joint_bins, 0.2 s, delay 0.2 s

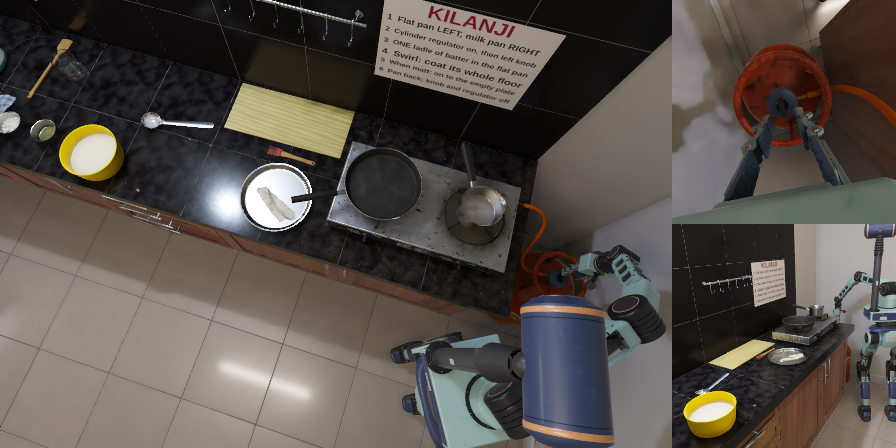R joints -22 75 14 65 -19 42 -19, 558 305 712, 0 1 -100, -87 50 1, 36. Torso joints 393. Base. Camera -363 218 2244, 5 28 -96, 98 -20 0

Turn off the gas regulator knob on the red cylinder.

127 140 127 118 128 126 127 67 128 128 128 128
